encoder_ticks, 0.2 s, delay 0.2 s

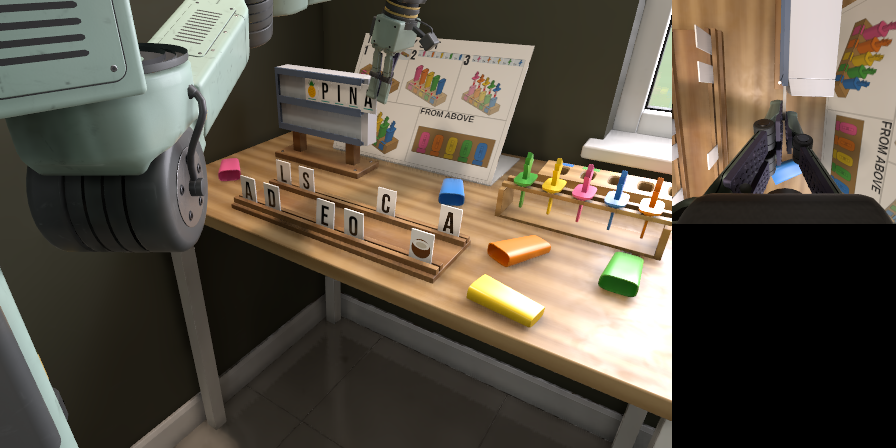R joints -48 110 98 53 84 101 74, 822 296 193, -7 25 -97, 97 25 0, 2. Torso joints 604. Camera 123 -398 426, 56 68 -48, 76 -65 -2
1503,3297,3160,2645,3004,3195,2885,2,604

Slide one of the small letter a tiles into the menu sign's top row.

1497,3295,3162,2636,3007,3192,2900,0,604
